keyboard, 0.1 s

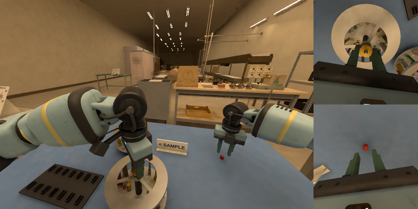R 319 383 387, -1 100 -1, 88 0 -48, 32. L -59 290 227, 0 100 0, -53 0 85, 31. Base. Camera 434, 0 35 94, 100 0 0

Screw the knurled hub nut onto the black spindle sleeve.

L> x30
